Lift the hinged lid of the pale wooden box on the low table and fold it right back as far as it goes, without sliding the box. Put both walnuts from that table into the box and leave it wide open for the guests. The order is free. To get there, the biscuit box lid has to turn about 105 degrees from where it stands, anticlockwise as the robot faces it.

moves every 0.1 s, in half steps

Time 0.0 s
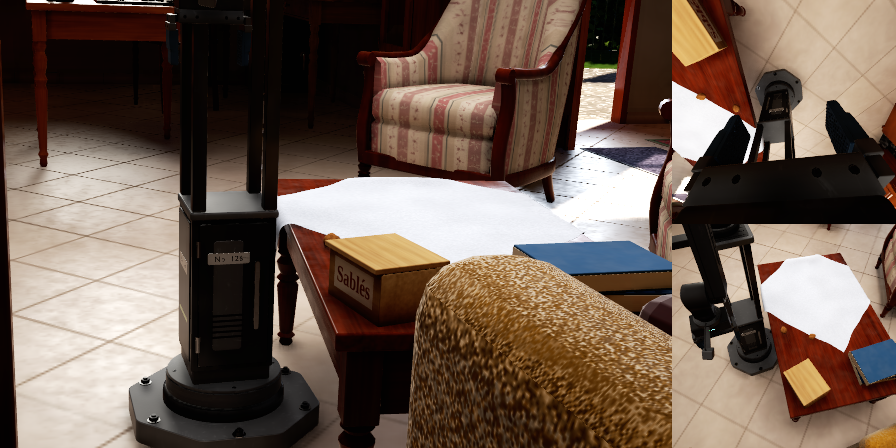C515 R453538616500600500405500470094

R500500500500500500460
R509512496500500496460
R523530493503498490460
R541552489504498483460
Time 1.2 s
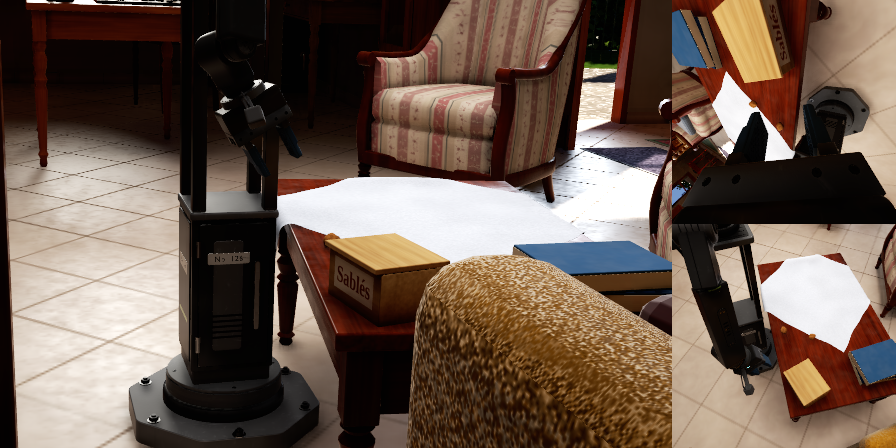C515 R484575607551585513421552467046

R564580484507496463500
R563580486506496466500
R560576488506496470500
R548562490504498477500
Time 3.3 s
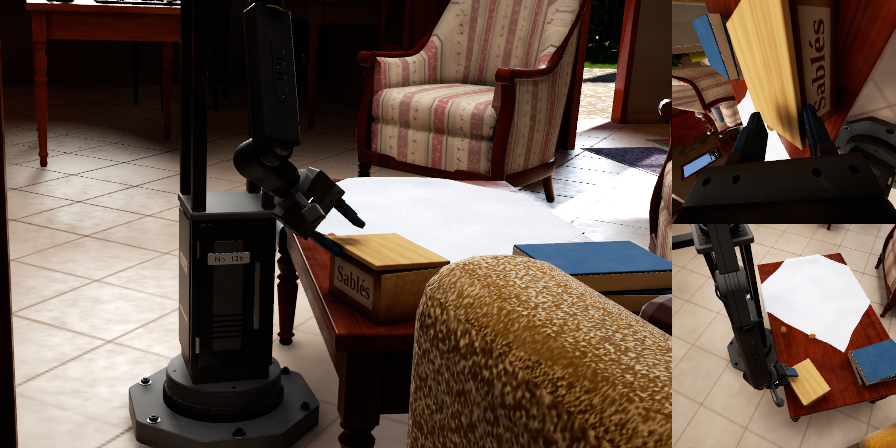C515 R510600607573566519441574469046

R508446503
R514440508501500502500
R524442512496498512500
R533446517492494524475
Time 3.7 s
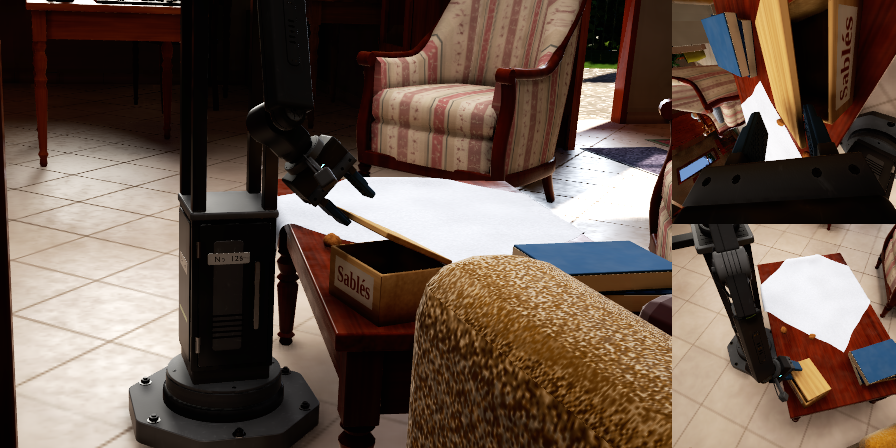C515 R513588609568571518436570467046

R540454521491492531500
R541464523492492535500
R541472523495492536500
R538478522495494536500
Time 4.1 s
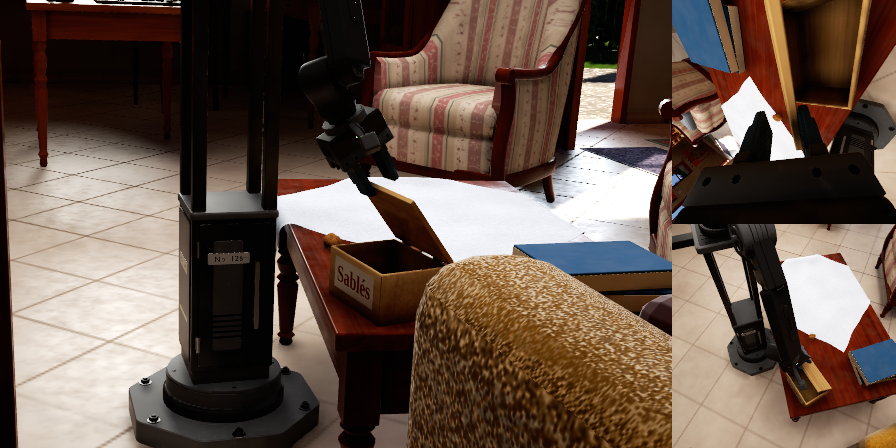C515 R522580614547587517423549460030

R540482519492496535500
R540486521490496536500
R545488523488496535500
R549490526487498533500
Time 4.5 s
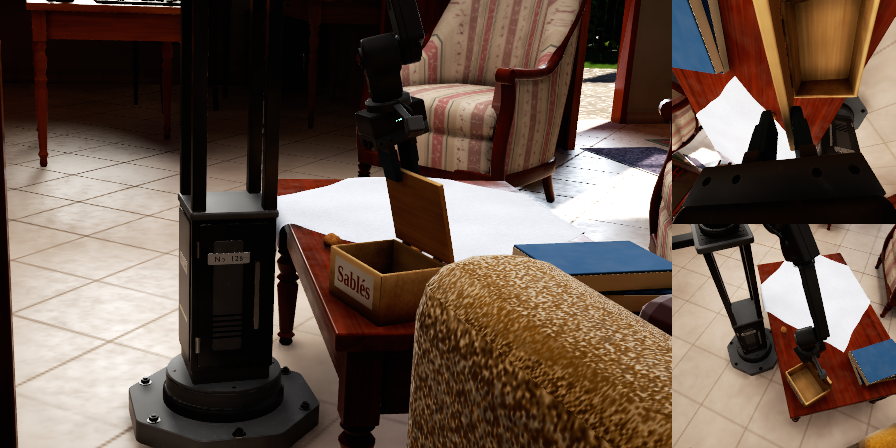C515 R529577617525596512415528455021

R549496526488500530500
R545502523489502526500
R538504520488502520500
R530506516491500514500
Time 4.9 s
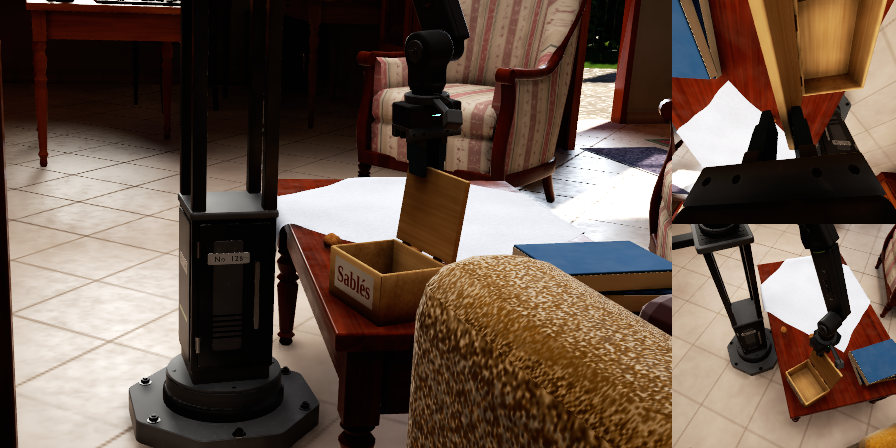C515 R540577623505600503412506453021

R522506513494500511500
R516506509495500508500
R510502503
hold
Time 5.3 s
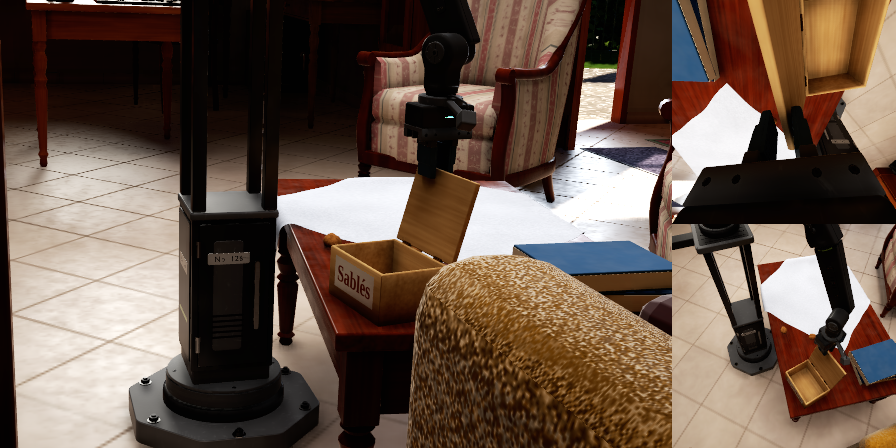C515 R543578624500600500412500453021

hold
hold
R503478503500500500540
R505456509500500500540
R506450536500500500540
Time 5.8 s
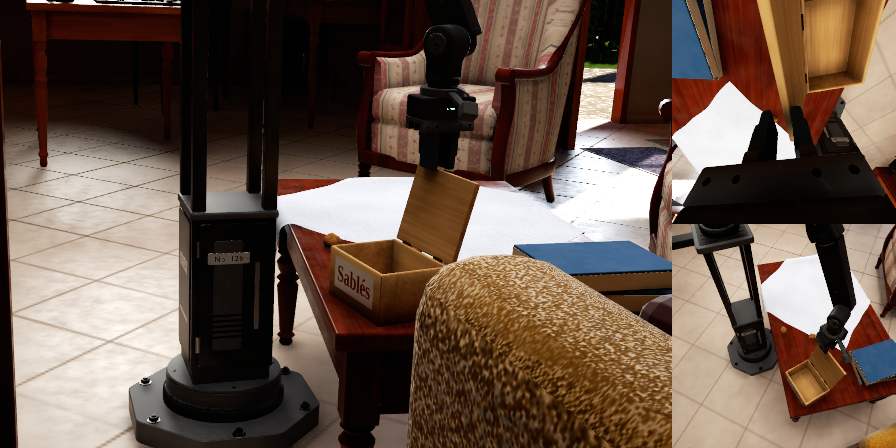C515 R543575625500600500412500453021

R501462568501498502540
R498490589501496502536
R495520592500496500500
R493548586
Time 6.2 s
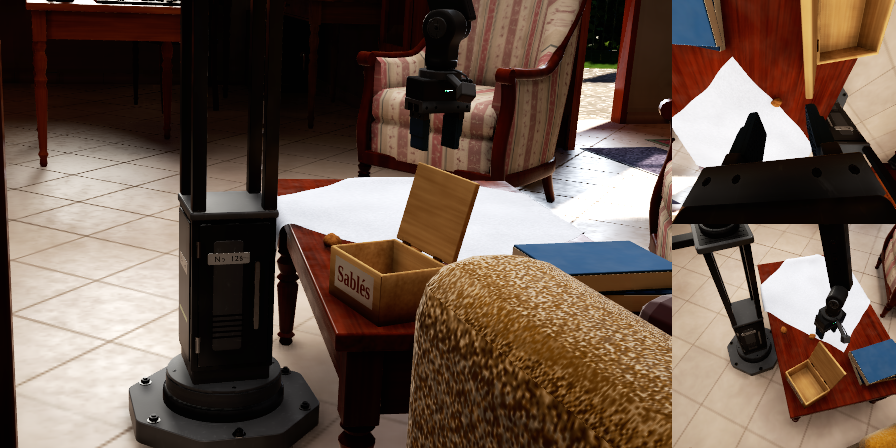C515 R543571642500600500413500451055

R493568576500496500500
R493580565
R494584556500496500500
R494588550502496499500
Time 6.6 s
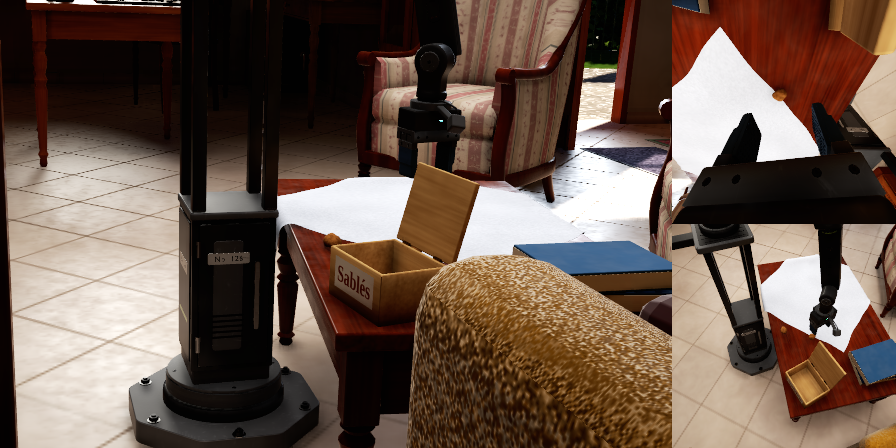C515 R542587656500600500414499449064

R494590545502496499500
R495588543500496500500
R497582537
R498562529499498498500
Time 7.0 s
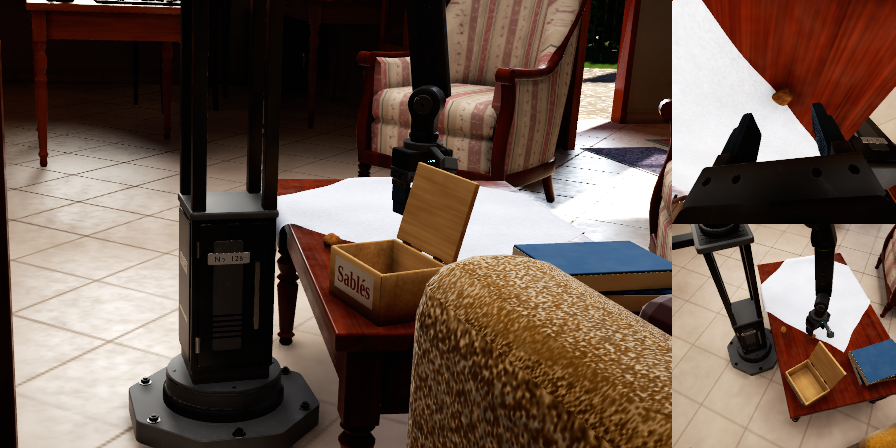C515 R541606665499600500415499447064

R498540518
R499520509
hold
hold
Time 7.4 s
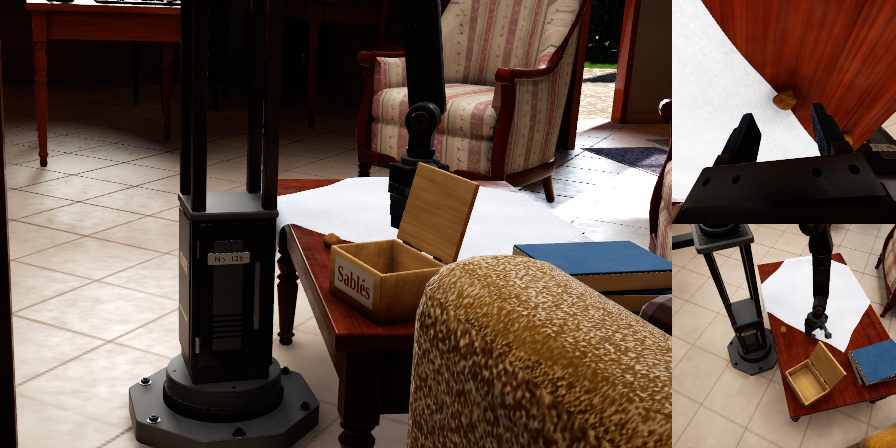C515 R541611668500600500416500446064

hold
R499518498
R499538498
R499552498
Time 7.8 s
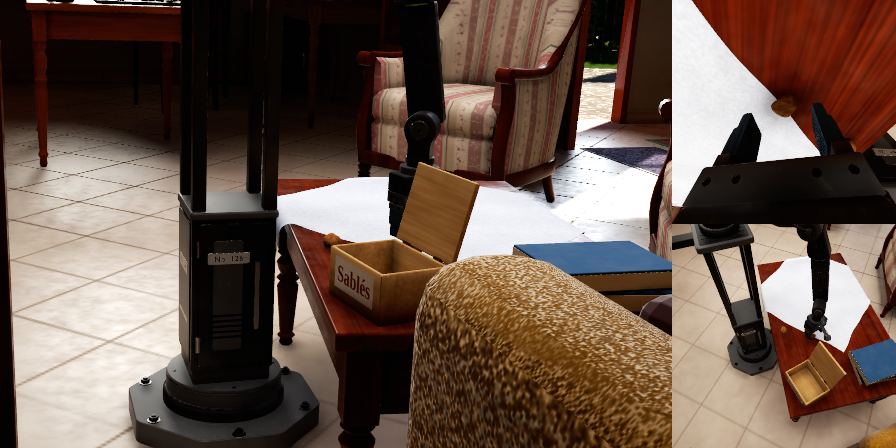C515 R541617668500600500416500446064

R500554500500500500460
R500544500500500500460
R500528500500500500460
R500514500
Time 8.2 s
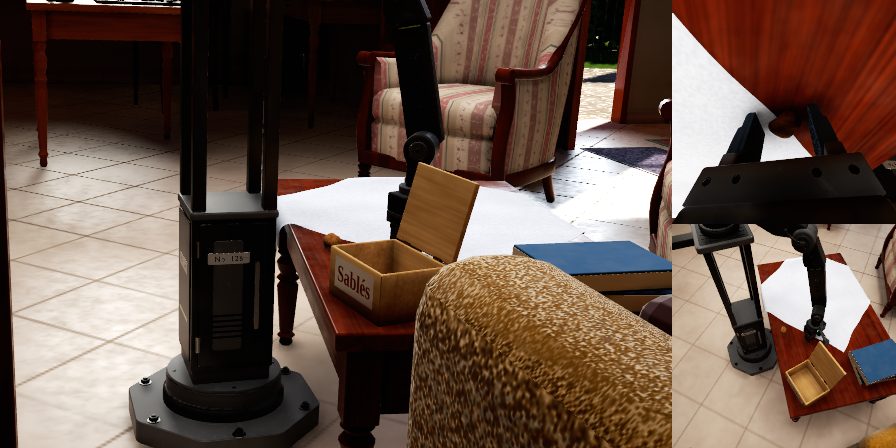C515 R541625668500600500416500446051

R498504501500500500465
hold
hold
hold
hold
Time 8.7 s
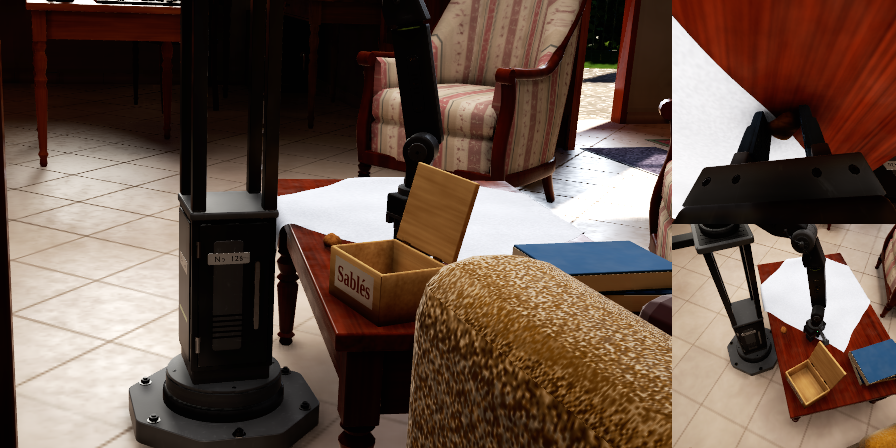C515 R540625668500600500416500446037

R501474497
R500448494499500498500
R491426478498502494500
R480418459497502493500
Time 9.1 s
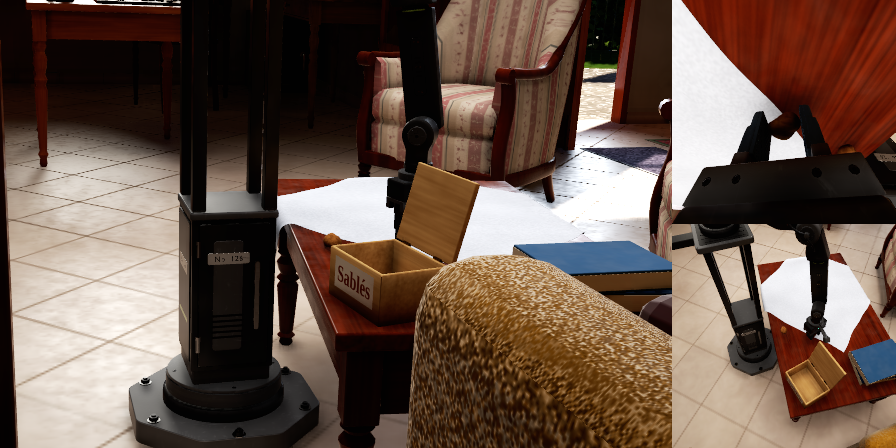C515 R540618667501600499416501446037

R463426439496502491500
R448442426494504490500
R436456418492504490500
R436464413490504491500
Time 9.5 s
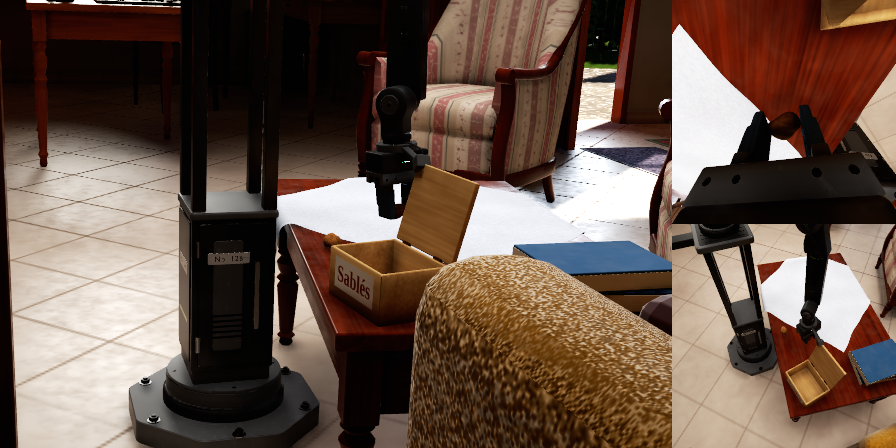C515 R530602651510599495414506448037

R441470409491504493500
R452478403489504494500
R470492396489504494500
R491504390489504494500
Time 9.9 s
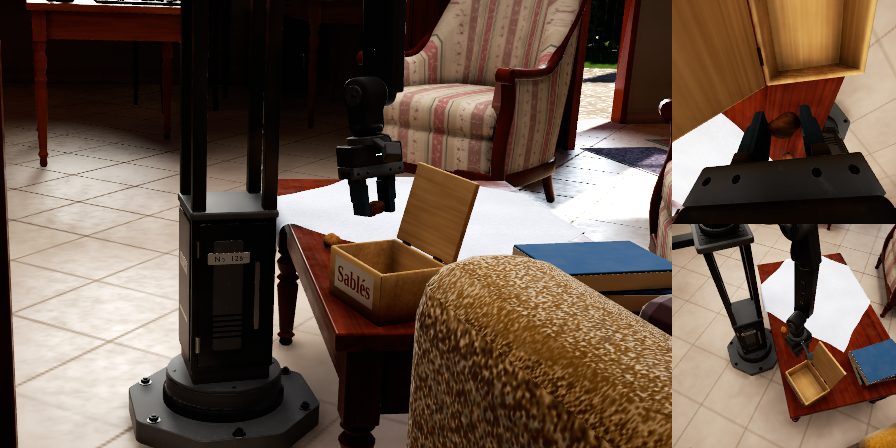C515 R520597630515598487413507450037

R511520391489504494500
R525532394489502494500
R531548404489502494500
R535560418492504495500
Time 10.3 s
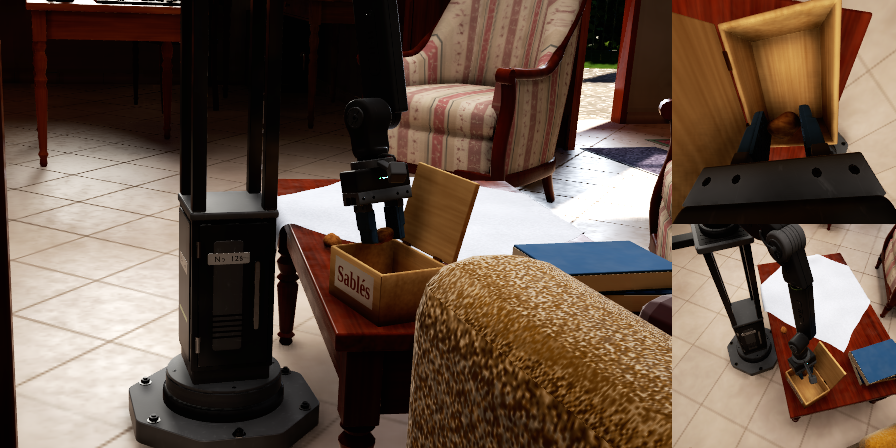C515 R524604608519596479413507452037

R524570450494502496500
R511574479
R501562497
R501542502500500500514
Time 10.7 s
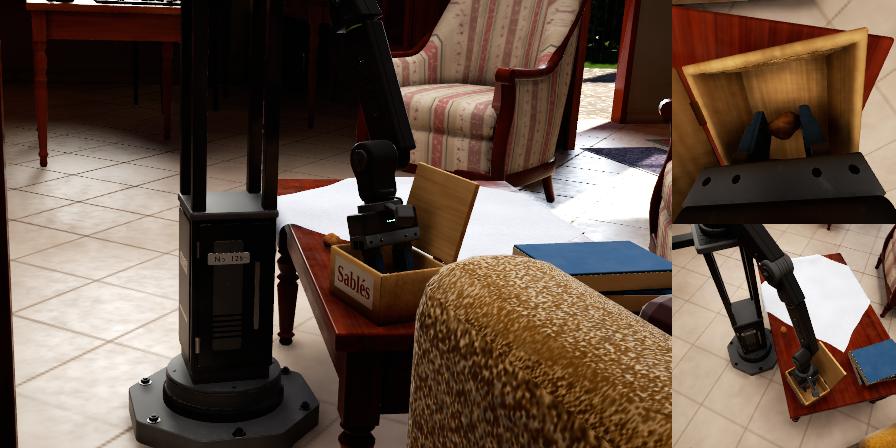C515 R527618601520595477412507452037

R501522502500500500513
hold
R503502501
hold
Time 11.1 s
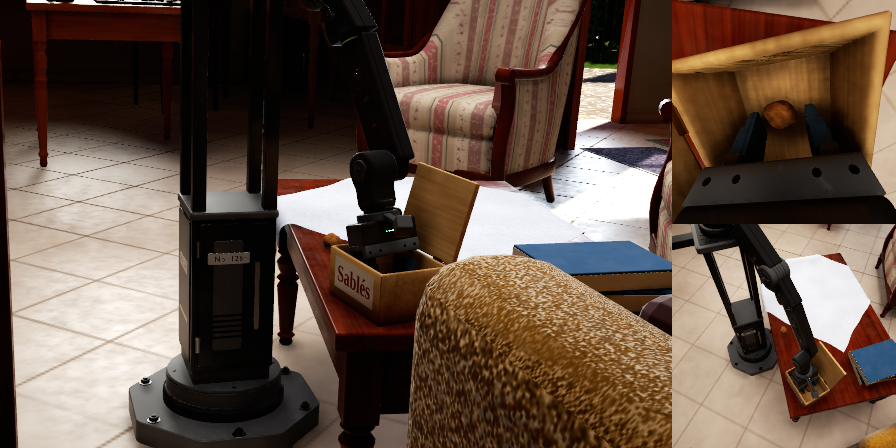C515 R527621602520595477412507452049

hold
hold
hold
hold
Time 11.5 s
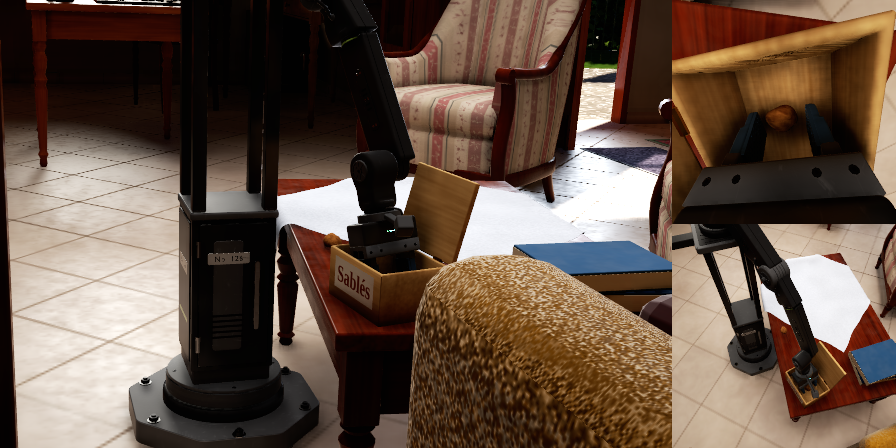C515 R527621602520595477412507452050

hold
R500478500
R499452503
R494428511
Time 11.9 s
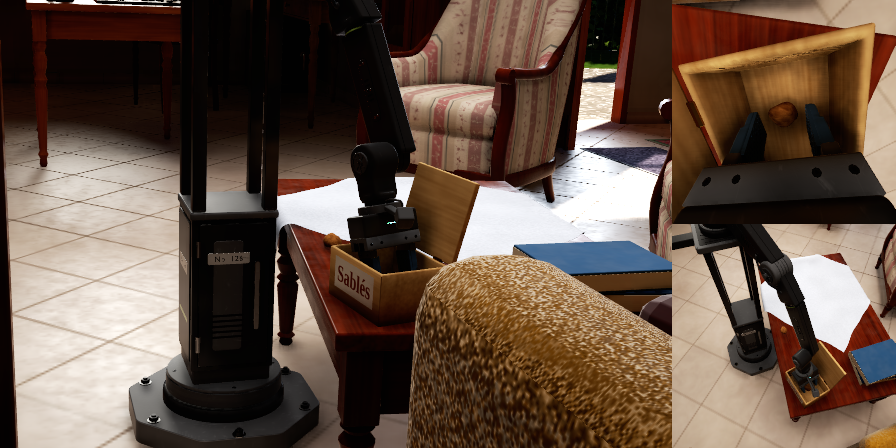C515 R527616602520595477412507452050

R485422527503500503514
R473430551506498504500
R462448575508498505500
R457466589509498507500
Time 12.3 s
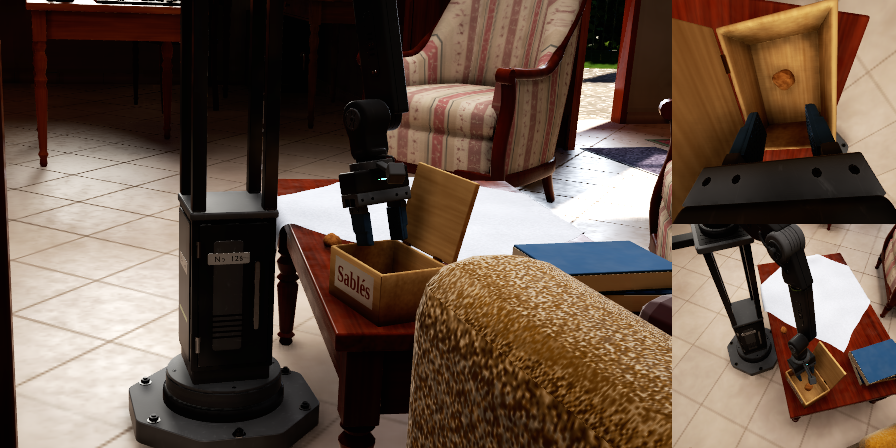C515 R523603610519596479413507452050

R460478595509496507500
R461490599512496508500
R464500602512496508500
R466508601509496507500
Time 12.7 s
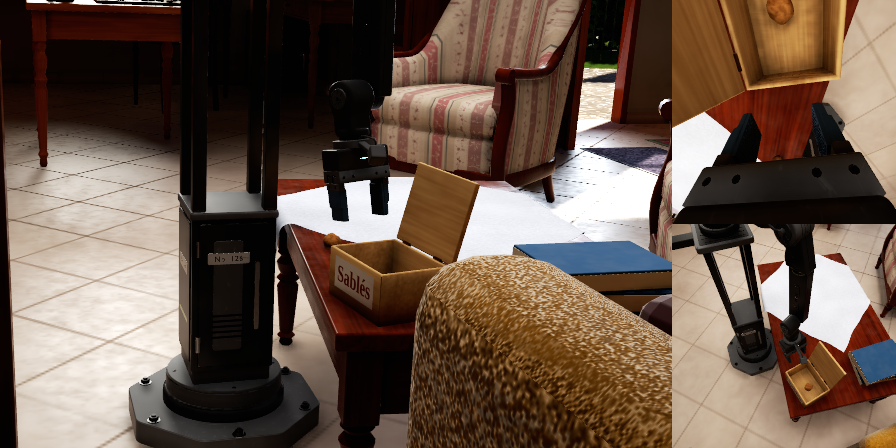C515 R515598630514598487413506450064

R471512601509496507500
R473518601510498509500
R477522601510498509500
R479528600510496509500
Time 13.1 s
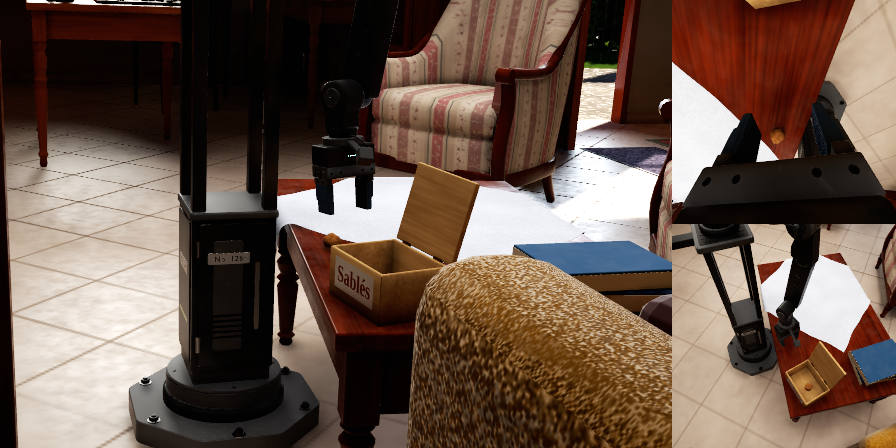C515 R508602654508600494414504449064

R480530598507496508500
R483530595507498508500
R486530587505498509500
R491528566
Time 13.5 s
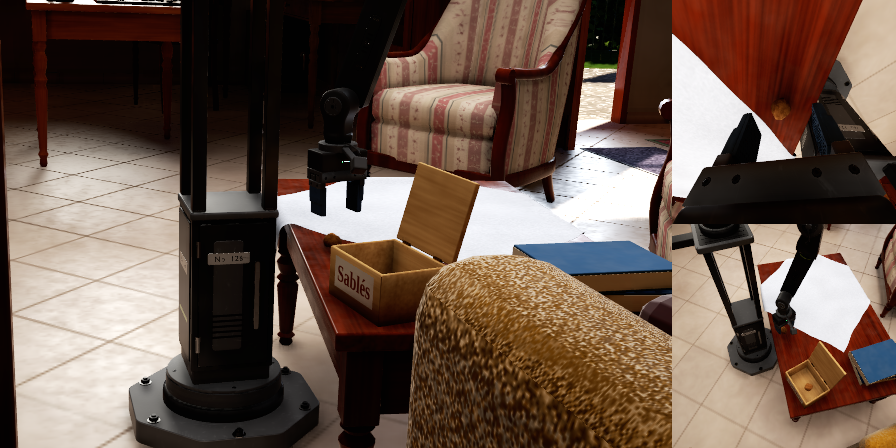C515 R504608674501600499415501447064

R494522541503498503500
R499512520
hold
R500500500500500500500
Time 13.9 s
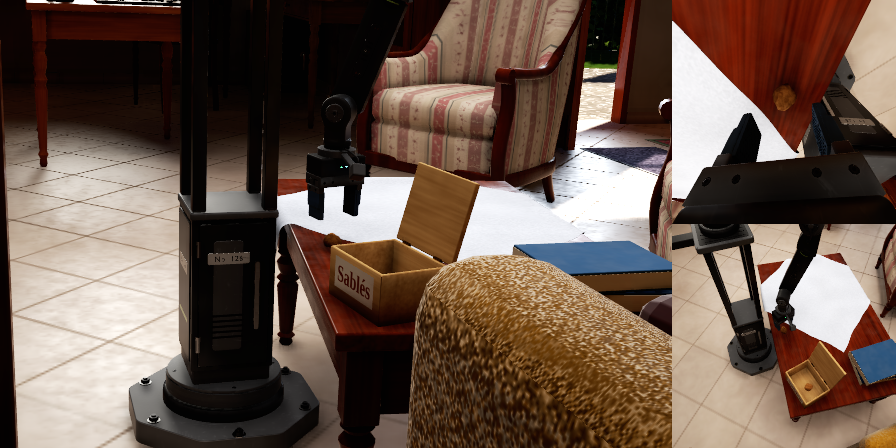C515 R504611680500600500416500446064

hold
hold
R500518500
R500538500
R500552500
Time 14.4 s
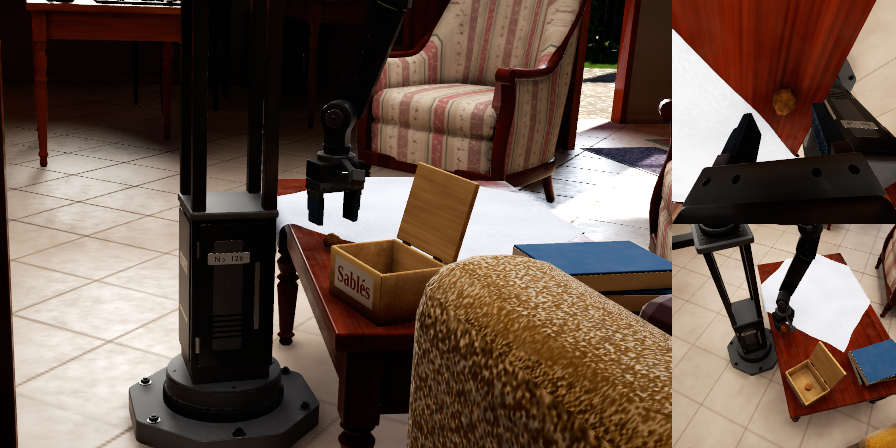C515 R504615680500600500416500446064

R500552500500500500460
R498542501500500500460
R500528500500500500460
R502514499499500498460
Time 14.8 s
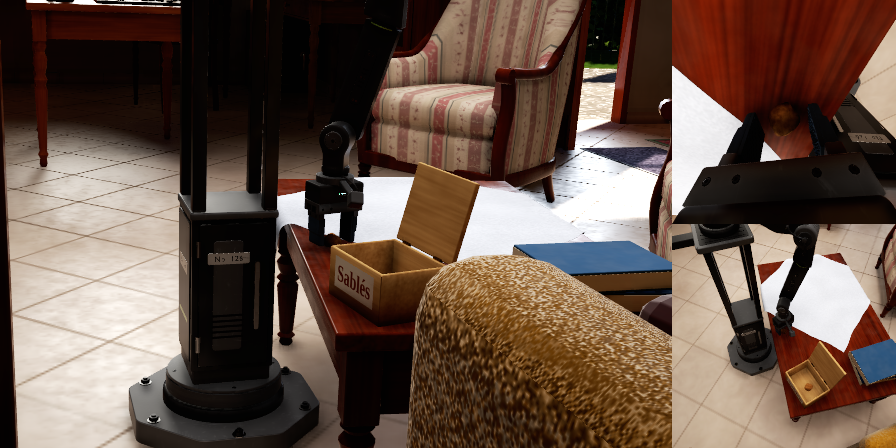C515 R503624680500600500416500446051

hold
R500500500500500500500
hold
hold
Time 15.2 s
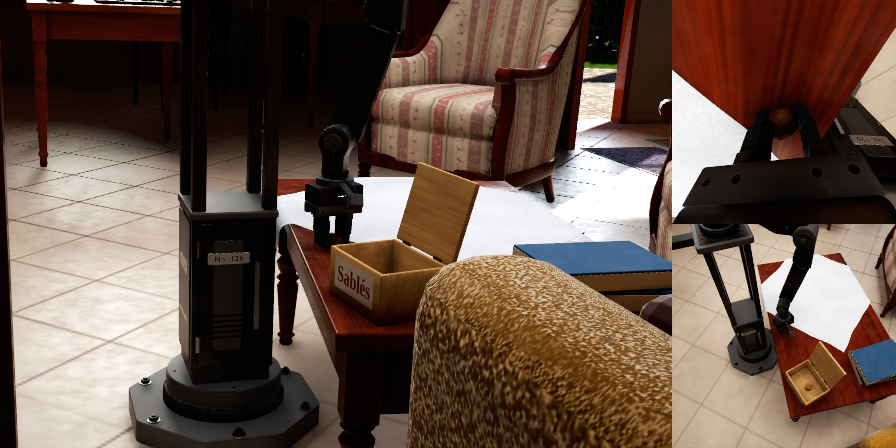C515 R503625680500600500416500446033

hold
R500476496
R503452486
R513438461499502498500
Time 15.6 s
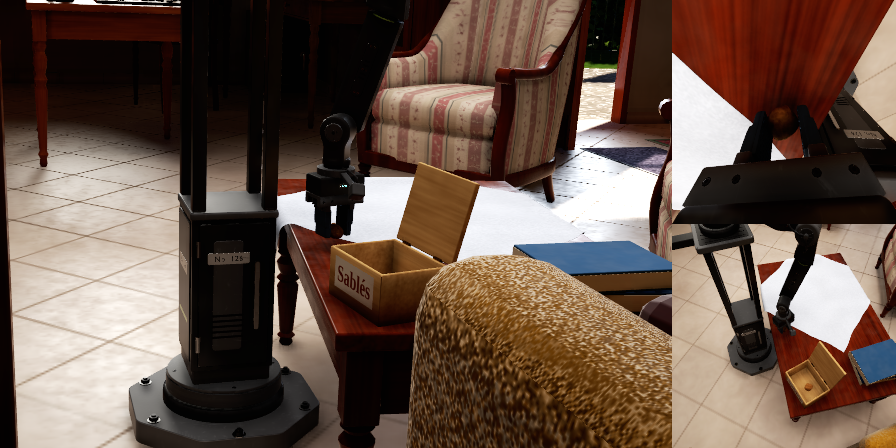C515 R504618678500600500416500446033

R520436434499504496500
R525442415
R526450406497502497500
R527458404497504497500
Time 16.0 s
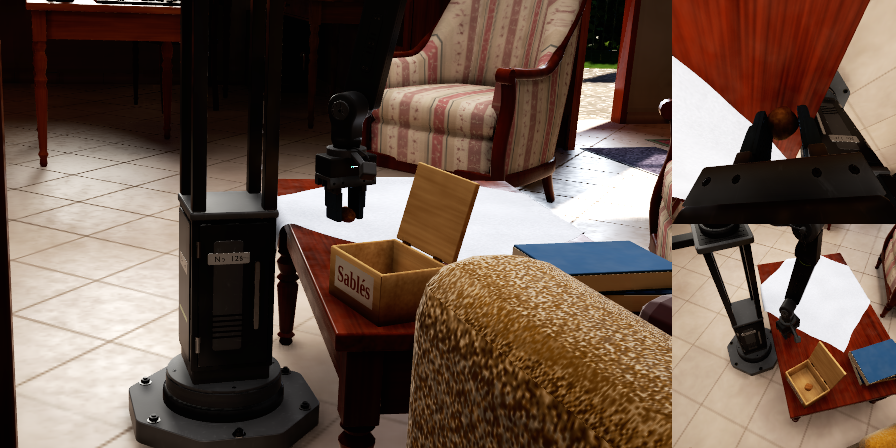C515 R509606660503600499414502448033

R526462402497504497500
R527466399497502497500
R527470397495504498500
R528476395495504498500
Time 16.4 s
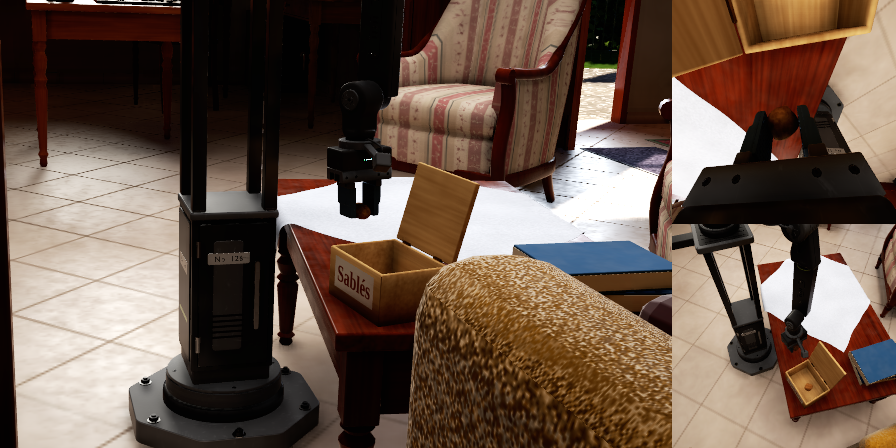C515 R515599638505600496413502451033

R528486395497504497500
R527506397497504497500
R523530403
R518558420496502500500
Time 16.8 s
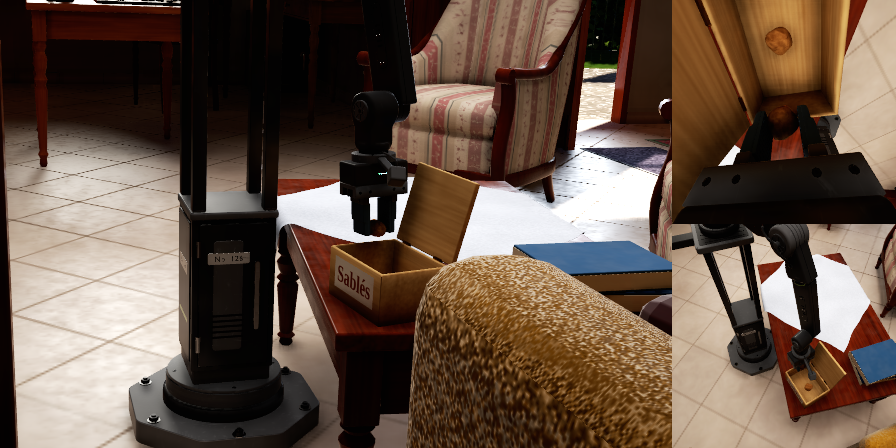C515 R520603617506600494412503452033

R517578438495502498500
R509584467
R502578489
R500560500
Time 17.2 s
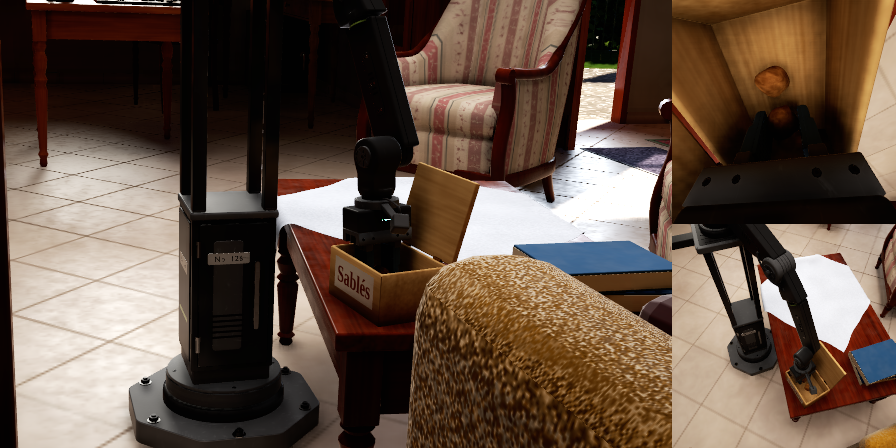C515 R522619610507600493412503453033

R499540503500500500517
R501520502
R501510502
hold
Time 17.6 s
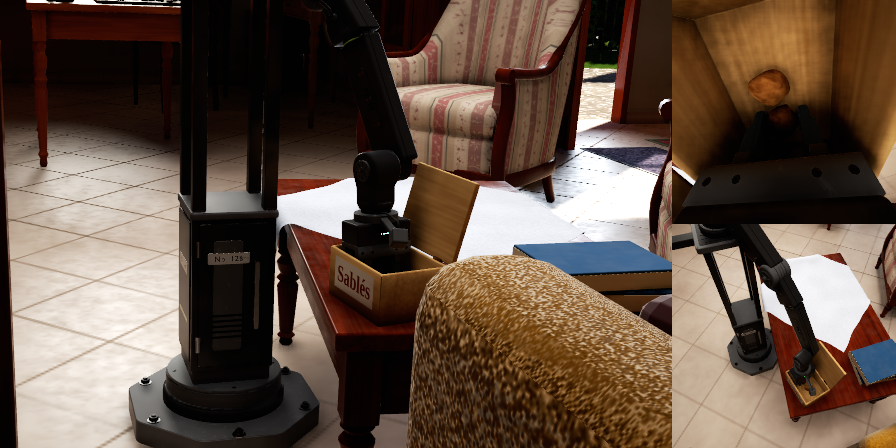C515 R522623611507600493412503453035

hold
hold
hold
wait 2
R500480500
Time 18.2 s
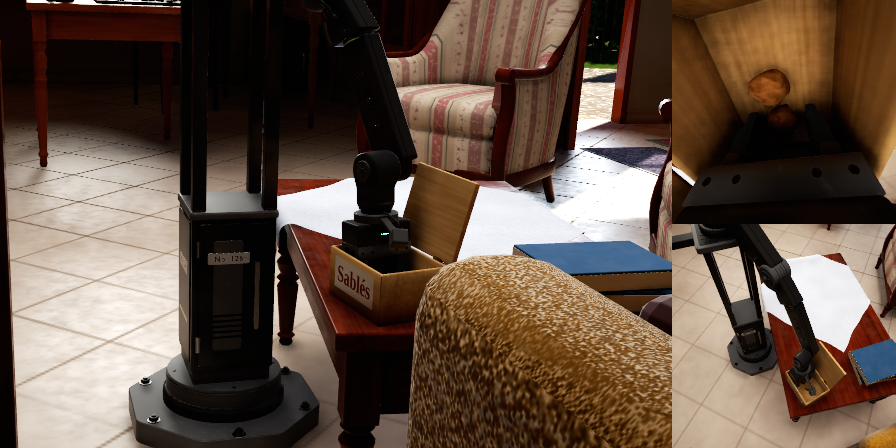C515 R522623611507600493412503453050

R500456500
R500430500
R498416501
R495406498503500503500
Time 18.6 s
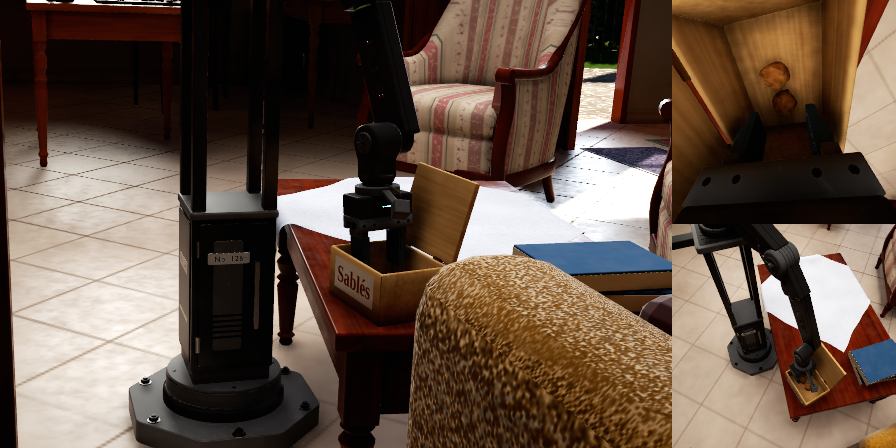C515 R522610611507599492412503453050

R487406494507500506500
R477408490507500506500
R466412483507500506500
R458420480507500508500
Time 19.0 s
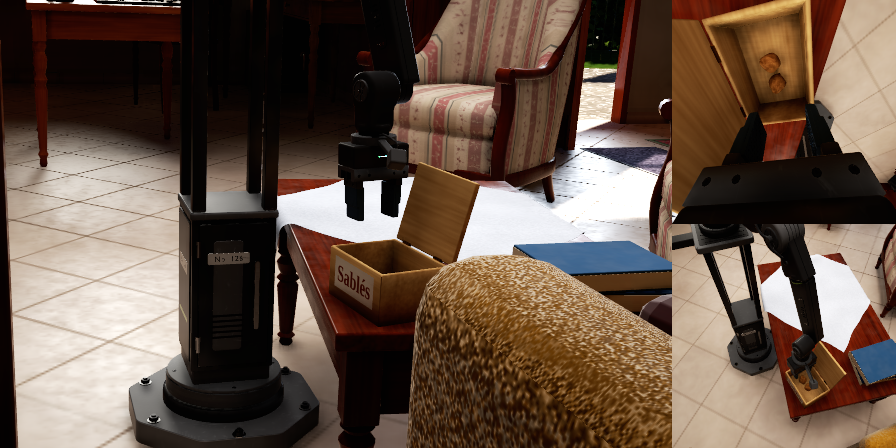C515 R517590609504600496412501453050

R455432479507500506500
R466450483504500505500
R476468488503500503500
R487486494
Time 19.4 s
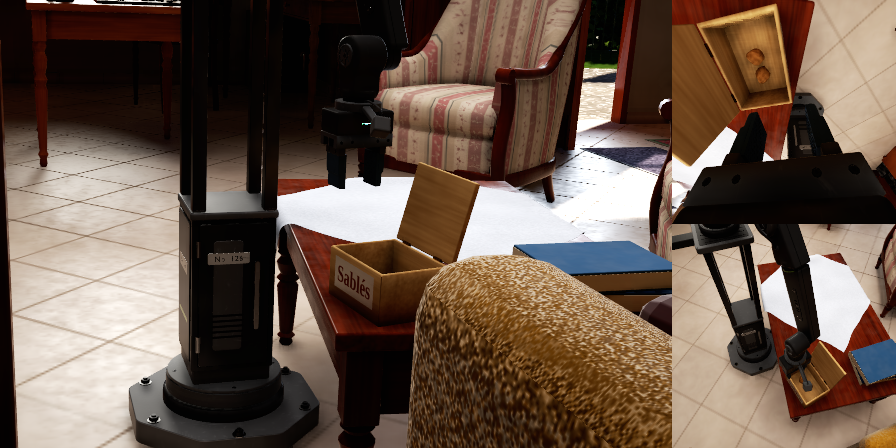C515 R510579605500600500412500453050

R495496498
hold
hold
hold
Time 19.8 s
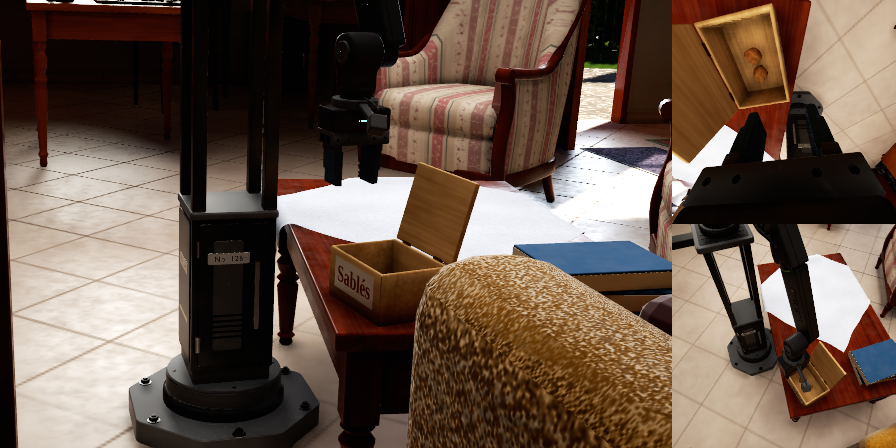C515 R509578605500600500412500453050

hold
hold
hold
hold
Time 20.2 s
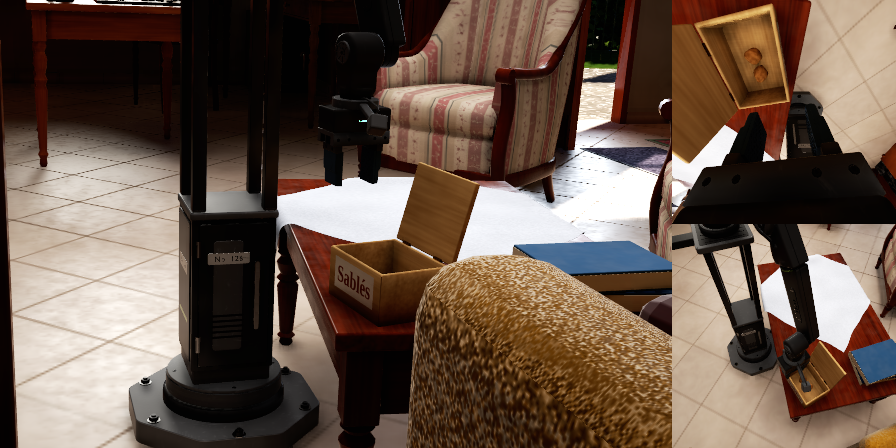C515 R509578605500600500412500453050

done
